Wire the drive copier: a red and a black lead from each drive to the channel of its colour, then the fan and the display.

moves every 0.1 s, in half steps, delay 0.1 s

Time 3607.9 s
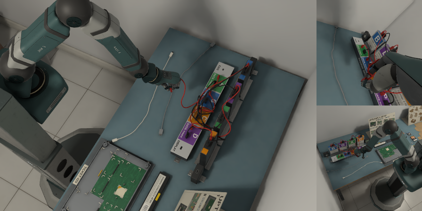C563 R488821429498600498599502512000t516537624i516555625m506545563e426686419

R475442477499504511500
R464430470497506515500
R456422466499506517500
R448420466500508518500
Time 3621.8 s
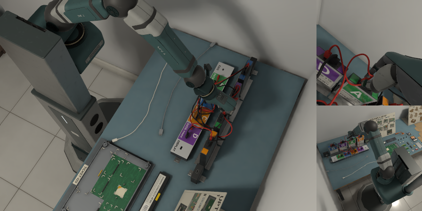C563 R540813397506600502587496450000t515537624i516555625m506545563e457696433

R496502501
hold
hold
hold
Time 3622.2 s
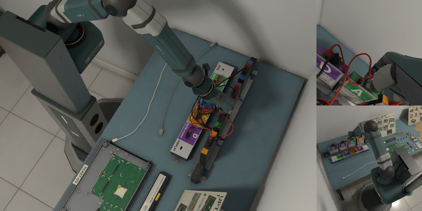C563 R539813398506600502587496450000t515537624i516555625m506545563e457695433

R499502498
hold
R499504498
R499506498
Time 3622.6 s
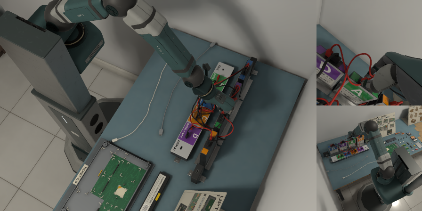C563 R539813398506600502587496450000t515537624i516555625m506545563e457696433

hold
hold
hold
R499502498
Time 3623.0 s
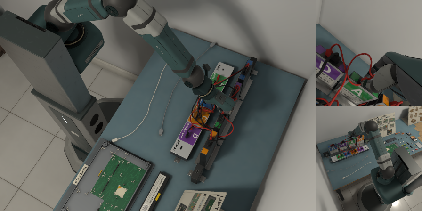C563 R539813398506600502587496450000t515537624i516555625m506545563e457696433

R500498500
R499496498
hold
R499500498
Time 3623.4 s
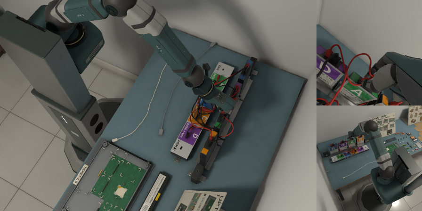C563 R539813398506600502587496450000t515537624i516555625m506545563e457695433

hold
hold
R499502498
hold
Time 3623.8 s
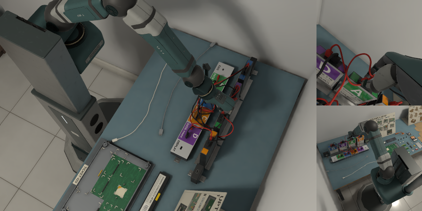C563 R539813398506600502587496450000t515537624i516555625m506545563e457695433

hold
hold
R499502498
R499504498
R499506498
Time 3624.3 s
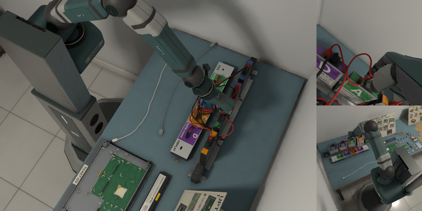C563 R539813397506600502587496450000t515537624i516555625m506545563e457696433

R499506498
hold
hold
R500506500498496501500t502515495i503483493
R502506499495494504500t502516494i503482492
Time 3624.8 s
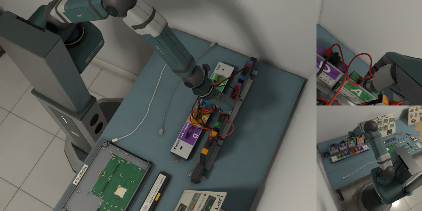C563 R539813398506600502587496451000t515537624i516554625m506545563e457696433

R500506500495492504500
Rt502517494
R498504501502502499500
R496506498506510498500
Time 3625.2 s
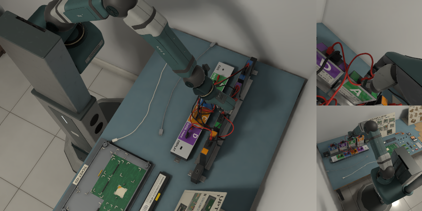C563 R539814397505600500588496453000t516537624i516554625m506545563e458696433

R495506497510514497500
R496506495507512496500
R499506498502504499500
R501504502497496503500
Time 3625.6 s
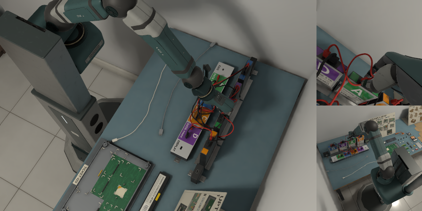C563 R539814397507600504585496447000t516537624i517554625m506545563e457696433

R501504502497494503500
R500506500497496503500
hold
hold
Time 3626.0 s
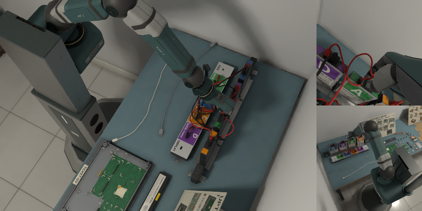C563 R539814397506600502587496450000t516537624i517554625m506545563e457696433

R498506501497496503500t503519492i504479490
R501506502495492504500t503523490i505476488
R500508503i505475488
R500508503498496501500t503523490
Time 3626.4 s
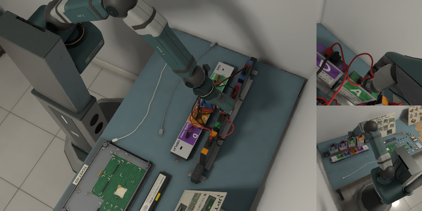C563 R539814397504600500588496453000t516538624i516554625m506545563e458696433

R496510501502502499500
R494510500506508498500
R495510497509512498500
R497510497506510498500
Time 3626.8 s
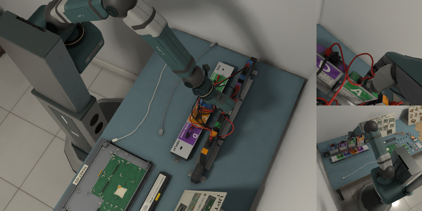C563 R539814397506600503586496449000t515538623i516555626m506545563e457696433

R499510498503504500500
R498512501497496503500
R498512501497494503500
R498512501497496503500
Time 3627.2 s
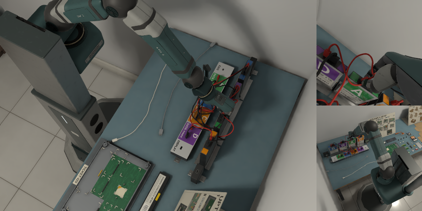C563 R539814397506600503586496449000t515538623i516555625m506545563e458696433

hold
hold
R498514501500498503500t504524490i506471485
Rt504525489i506470484
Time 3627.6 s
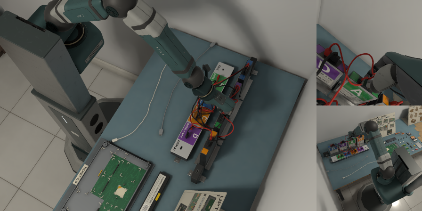C563 R539814397506600502587496450000t515538623i516555625m506545563e458696433

R498514501498496501500t504526488
Ri506470483
R497516503501500502500
R497516500504504502500
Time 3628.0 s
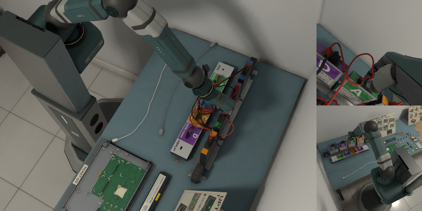C563 R539814397506600501587495451000t515538623i517554625m506545563e458696433

R497516500506506500500
hold
hold
R498518501500498503500
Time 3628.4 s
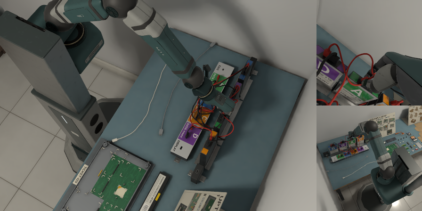C563 R539814397507600503586496449000t516538623i517554625m506545563e458696433

hold
R497518503498498501500
hold
hold
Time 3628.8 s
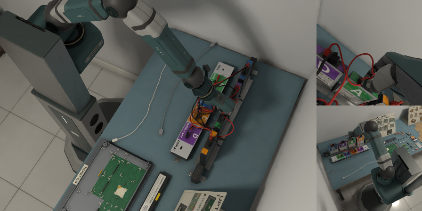C563 R539814397507600502586495450000t516538623i517554625m506545563e458696433

R498518501500498503500t504529486i506468481
R498520501498496504500t505530485i507466480
R498520501498496504500t505531485
Rt504532484i507467481
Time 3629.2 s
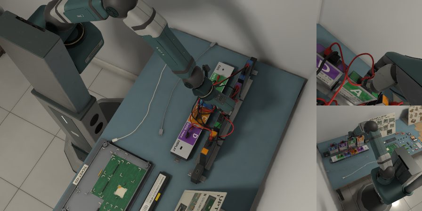C563 R539814397506600501587495452000t516538623i516554625m506545563e458697433

R497522503501502502500
R496522501503504500500
R497522500506506500500
hold
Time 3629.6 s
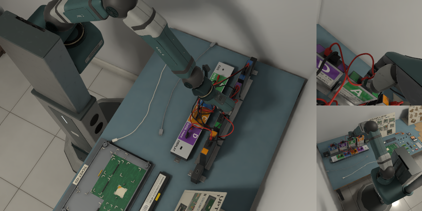C563 R539814397507600502586495449000t515538623i516554625m506545563e458697433

hold
R498524501500498503500
hold
R497524500500498503500
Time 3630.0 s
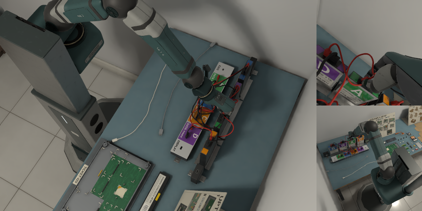C563 R539814397507600502586495449000t515538623i516554625m506545563e458697433

hold
hold
R498524501500498503500t505534482i508464478
R498526501498496504500t505535481i508463477
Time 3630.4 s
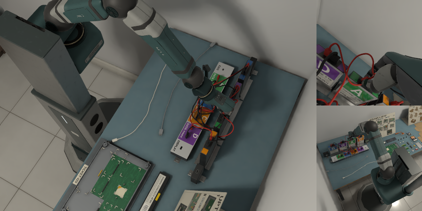C563 R539814397507600502587495450000t515538623i516554625m506545563e458697433

R498526501498496504500
hold
R497526500503500503500
R497526500504504502500
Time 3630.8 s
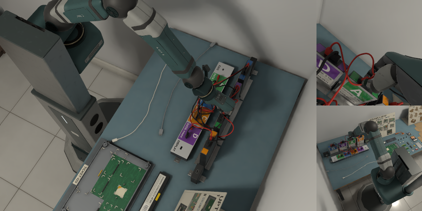C563 R539814397506600501587495451000t515539623i516554625m506545563e458697433

R496528498506506500500
hold
R497528500
R498528501500498503500
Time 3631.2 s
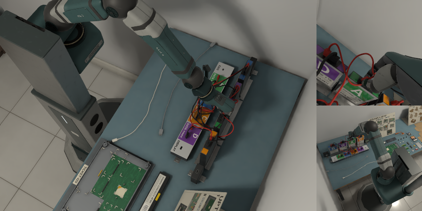C563 R539814397507600503586495449000t515539623i517554625m506545563e458697433

hold
hold
R497528500501498504500
hold
hold
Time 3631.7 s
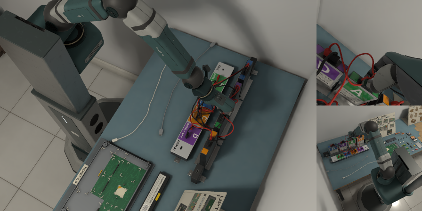C563 R539814397506600502586495450000t515539623i517554625m506545563e458697433

R498530501500498503500t505536480i508462476
R498530501498496504500t506537478i509461474
Rt506538478
Ri509460474
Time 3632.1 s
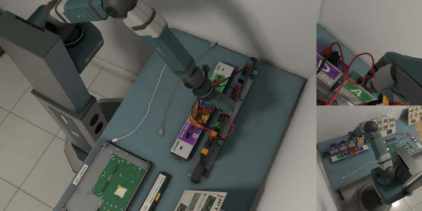C563 R539814397506600501587495451000t515539623i516554625m506545563e458697433

R497530500
R497532500504504502500
R496532498506506500500
R496532498504506502500
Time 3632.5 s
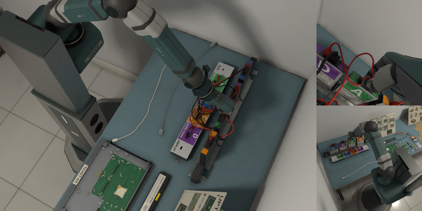C563 R539814397507600502586495449000t515539623i516554625m506545563e458697433

R497532500503502503500
R497532500500498503500
R498532501498496504500
hold
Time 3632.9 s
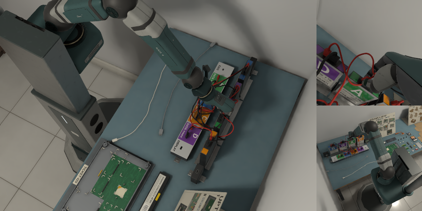C563 R539814397507600502586495450000t515539623i516554625m506545563e458697433

R497534500
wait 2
R497534500501498504500t506540476i510458471
R498534501500496506500
hold
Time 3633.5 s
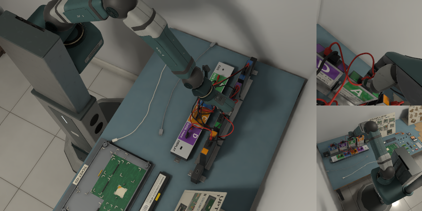C563 R539815397506600501587495451000t515539623i516554625m506545563e458697433

hold
R497534500
R497536500504504502500
R496536498506506500500
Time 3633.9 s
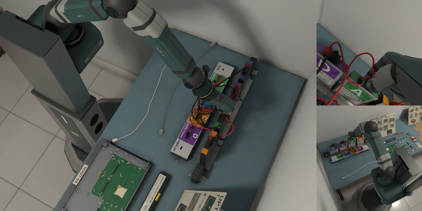C563 R539815397507600502587495450000t515539623i516554625m506545563e458697432

R496536498504504502500
hold
R497536500501498504500
hold
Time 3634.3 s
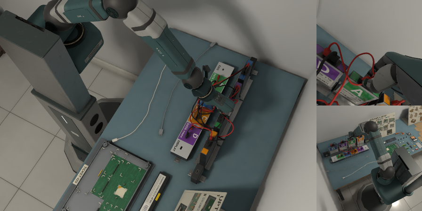C563 R539815397507600502586495449000t515539623i516554625m506545563e458697432

R498536501501498504500
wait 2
R497528500
R497520500
R500514500
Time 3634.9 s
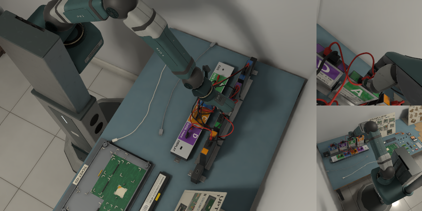C563 R539815397507600502586495450000t515539623i516554625m506545563e458697432

R500508500
R500506500
hold
hold
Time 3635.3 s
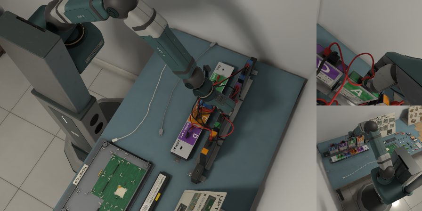C563 R539815397506600503586496450000t515539623i516554625m506545563e458697433

Rt506535480i509462476
Rt505529486i507468482m500500499
Rt504525489i506471486
Rt503523491i505474488
Rt503521492i505476489
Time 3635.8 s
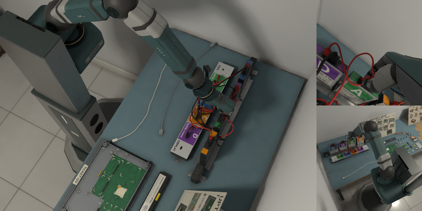C563 R539814397506600503586496450000t515538623i516554626m506545562e458697433

Rt503521492i505477490
Rt503520493i504478491
Rt503519493i504479491m500500501
Ri504480491
R500502500
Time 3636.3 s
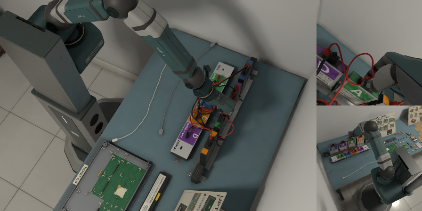C563 R539814397506600503586496450000t515537624i516554626m506545562e458697433

R500492500t502518494
R504480499i503480492
R506468500
R500464503i503481492
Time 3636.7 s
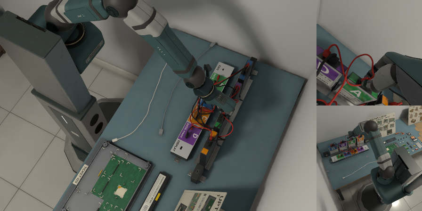C563 R540812397505600503586497450000t514537624i519554626m506545563e457695433

R489468509
R472484516
R459500522
R463520518
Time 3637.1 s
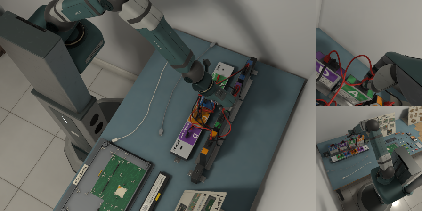C563 R536807399506600503586497450000t511537624i516553626m506545563e453689435

R478532511
R493534504
R503526497
R511516491
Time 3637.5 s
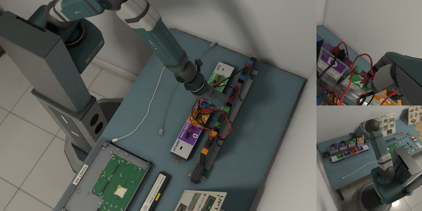C563 R532812401505600503586497450000t511537624i516553626m506545563e455692434

R520506486
R525502484
R528500484
R528500484
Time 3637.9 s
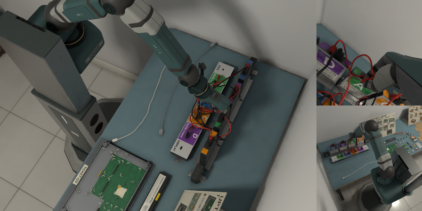C563 R537814398505600503586497450000t511537624i516553626m506545563e457695433

R531498484
R537502482
R540504482
R538510486
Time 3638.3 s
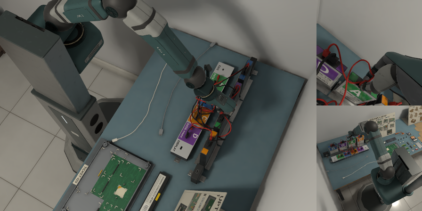C563 R541813396504600503586498450006t513523627i518544623m506545563e459698432

R536518490i502492496
R526516499t504526492
R521502503t508523493i502488495
R522500505500500497500
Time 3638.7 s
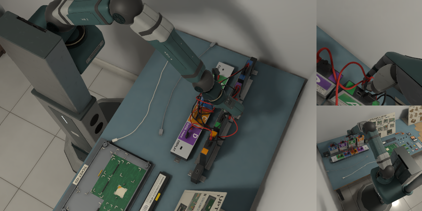C563 R547815394505600503586497450000t510532625i517547624m506545563e462703432

R523502502500500497500
R507500502t509520494i501484493
R487496503
R474494501t510519494i500484492
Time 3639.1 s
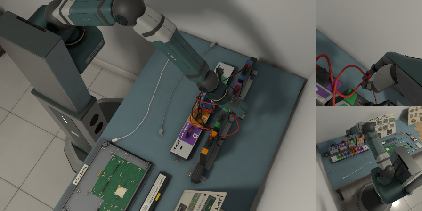C563 R550815395506600503586496450000t510534625i519549625m506545563e462703432

R473494497498500501500t506525492i502483492
R479492497
R483492502
R480496504
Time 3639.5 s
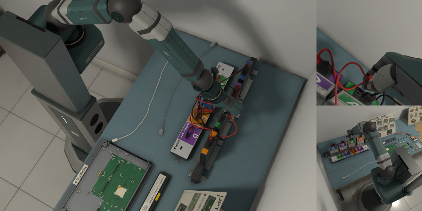C563 R545814394506600503586496450000t508535625i518548625m506545563e460700432

R478498505
R474502507500500503500
R471502506
R474500504
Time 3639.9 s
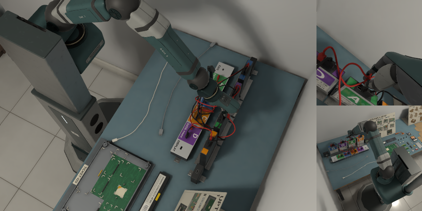C563 R543813396506600502587496450000t507543623i519553626m506545563e458697433

R479502503
hold
hold
hold
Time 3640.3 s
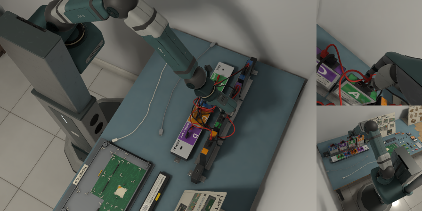C563 R541813396506600502587496450000t503550620i519551626m506545563e458696433

hold
hold
R494510508500498500500
R496516514
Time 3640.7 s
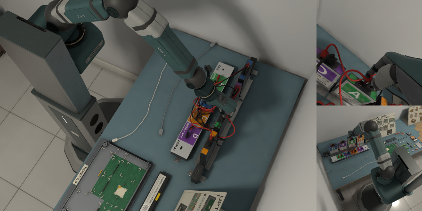C563 R540813396506600502587496450000t503550619i519549625m506545563e458696433

R496516514t513506499
R498514510
Rt512502501i501494497m500499500
Ri501495498
